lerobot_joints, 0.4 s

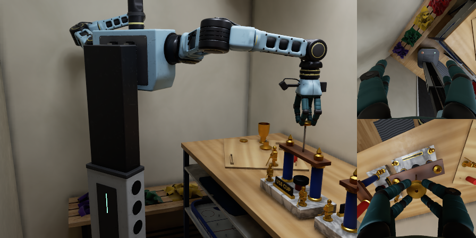R joints 77 141 -89 96 -81 81 105, 74 -666 274, 0 -1 -100, 86 51 -1, 19, tips 19 -17 130, 19 18 130, -19 17 130, -19 -17 130. L joints 116 66 -90 122 -68 105 -32, 368 240 420, 0 0 -100, 0 -100 0, 112, tips 19 66 131, 19 -66 131, -19 -66 131, -19 66 131. Torso joints 865. Base. Camera -1031 -885 534, 82 52 -23, 54 -84 -1
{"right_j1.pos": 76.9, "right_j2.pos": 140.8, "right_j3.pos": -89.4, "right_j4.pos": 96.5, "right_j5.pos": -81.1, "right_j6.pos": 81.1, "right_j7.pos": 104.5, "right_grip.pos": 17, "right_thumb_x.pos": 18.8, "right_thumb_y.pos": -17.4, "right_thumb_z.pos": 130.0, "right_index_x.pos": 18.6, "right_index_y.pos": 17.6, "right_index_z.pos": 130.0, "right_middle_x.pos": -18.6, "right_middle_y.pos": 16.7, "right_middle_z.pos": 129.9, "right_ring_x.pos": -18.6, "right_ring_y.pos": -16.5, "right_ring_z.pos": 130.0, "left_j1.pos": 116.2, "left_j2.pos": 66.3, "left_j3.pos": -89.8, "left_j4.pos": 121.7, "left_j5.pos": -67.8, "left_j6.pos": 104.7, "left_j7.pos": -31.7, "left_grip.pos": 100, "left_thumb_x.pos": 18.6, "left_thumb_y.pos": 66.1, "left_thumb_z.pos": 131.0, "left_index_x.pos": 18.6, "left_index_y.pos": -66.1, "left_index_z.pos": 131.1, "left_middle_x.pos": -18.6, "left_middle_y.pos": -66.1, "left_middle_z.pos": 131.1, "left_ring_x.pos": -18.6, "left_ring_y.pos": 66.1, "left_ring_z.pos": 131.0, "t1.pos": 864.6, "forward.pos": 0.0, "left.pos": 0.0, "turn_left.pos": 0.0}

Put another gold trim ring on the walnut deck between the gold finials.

{"right_j1.pos": 77.5, "right_j2.pos": 140.8, "right_j3.pos": -90.9, "right_j4.pos": 96.1, "right_j5.pos": -81.1, "right_j6.pos": 80.0, "right_j7.pos": 103.5, "right_grip.pos": 3, "right_thumb_x.pos": 17.9, "right_thumb_y.pos": -14.4, "right_thumb_z.pos": 129.0, "right_index_x.pos": 19.6, "right_index_y.pos": 11.5, "right_index_z.pos": 128.3, "right_middle_x.pos": -17.6, "right_middle_y.pos": 11.5, "right_middle_z.pos": 128.1, "right_ring_x.pos": -17.6, "right_ring_y.pos": -10.5, "right_ring_z.pos": 128.1, "left_j1.pos": 116.2, "left_j2.pos": 66.3, "left_j3.pos": -89.8, "left_j4.pos": 121.7, "left_j5.pos": -67.8, "left_j6.pos": 104.7, "left_j7.pos": -31.7, "left_grip.pos": 100, "left_thumb_x.pos": 18.6, "left_thumb_y.pos": 66.1, "left_thumb_z.pos": 131.0, "left_index_x.pos": 18.6, "left_index_y.pos": -66.1, "left_index_z.pos": 131.1, "left_middle_x.pos": -18.6, "left_middle_y.pos": -66.1, "left_middle_z.pos": 131.1, "left_ring_x.pos": -18.6, "left_ring_y.pos": 66.1, "left_ring_z.pos": 131.0, "t1.pos": 864.6, "forward.pos": 0.1, "left.pos": 0.0, "turn_left.pos": 0.0}
